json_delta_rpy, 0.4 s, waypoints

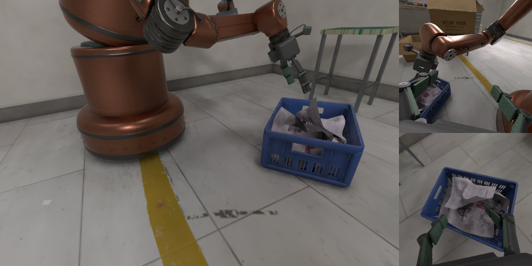R 753 38 303, 45 21 -87, 41 -91 -1, 104. L 478 92 470, 24 -88 -41, -97 -18 -19, 138. Camera 667 -795 524, -32 82 -47, 94 33 -6

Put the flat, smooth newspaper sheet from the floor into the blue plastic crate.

{"right": {"position": {"x": -1.9, "y": -0.7, "z": 4.5}, "rotation": {"roll": -0.1, "pitch": 0.3, "yaw": 0.0}}, "left": {"position": {"x": 0.0, "y": 0.1, "z": 0.1}, "rotation": {"roll": 0.1, "pitch": 0.0, "yaw": 0.0}}}
